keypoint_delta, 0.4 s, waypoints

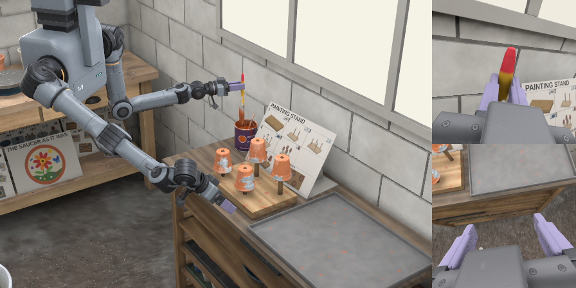R 9 1123 1651, 54 76 35, 55 0 -84, 94. L 107 1120 2605, 98 -2 21, 21 0 -98, 20. Base. Camera 2300, 0 48 88, 100 1 0

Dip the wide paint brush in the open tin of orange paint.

R500500500 L500557499496498520504498481 B500500500
